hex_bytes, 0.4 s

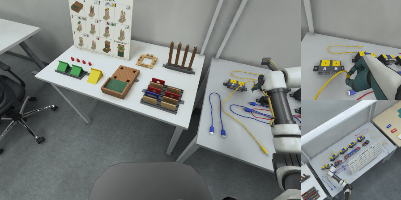R 543 524 446, -18 97 18, 76 1 65, 0, tips 15 35 124, 16 56 126, 6 45 63, -10 43 56, -22 42 51. Base. Head -1 51. Camera 1395, 0 82 57, 100 0 0

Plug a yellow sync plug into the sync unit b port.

A12A088E0802BBA857FFF800800800800800800800800800800800800800800800800800800800800
